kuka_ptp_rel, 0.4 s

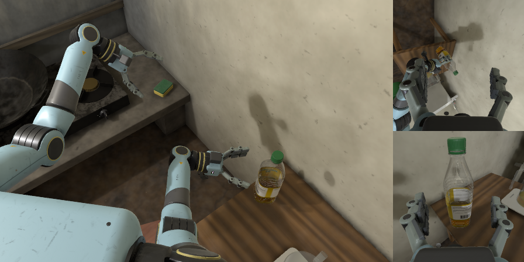R joints 30 -12 48 -90 -89 106, 527 -344 189, 10 -98 -19, -99 -10 0, 104. L joints 62 -9 55 -142 94 -115, 680 -8 410, 14 -70 -70, 71 -42 56, 104. Torso joints 341. Camera -48 -262 1146, 59 9 -80, 15 -99 -1

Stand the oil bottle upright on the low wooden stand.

R: PTP_REL {A1 0.34, A2 0.14, A3 -2.64, A4 0.30, A5 -0.12, A6 1.15}
L: PTP_REL {A1 -0.08, A2 0.17, A3 -2.46, A4 0.21, A5 -1.10, A6 -0.81}
SET_torso({t1 34.6})
